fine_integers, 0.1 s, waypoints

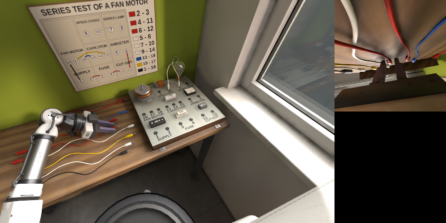R 715 63 15, 5 -77 -64, 100 6 0, 24. Base. Camera 243 -28 568, 63 -24 -74, -35 -94 0
71509,6251,1535,16437,17376,-7678,2392,0,0,0

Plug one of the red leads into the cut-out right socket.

71518,6291,1245,16474,17420,-7662,0,-33,-8,-3
